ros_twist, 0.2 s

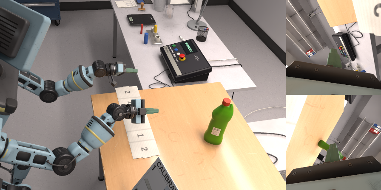R 802 -98 134, 95 14 -27, 10 69 72, 0. L 784 247 111, 98 4 -21, -19 65 -73, 0. Base. Camera 415 -1038 1154, 23 70 -67, 97 -24 8

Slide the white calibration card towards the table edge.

right_twist: {linear: {x: 0.022, y: -0.074, z: -0.121}, angular: {x: 0.80, y: 0.85, z: -0.63}}
right_gripper: {position: 0.000}
left_twist: {linear: {x: 0.063, y: -0.108, z: -0.100}, angular: {x: -0.96, y: 0.78, z: 0.34}}
left_gripper: {position: 0.000}
cmd_vel: {linear: {x: 0.000, y: 0.000}, angular: {z: 0.00}}
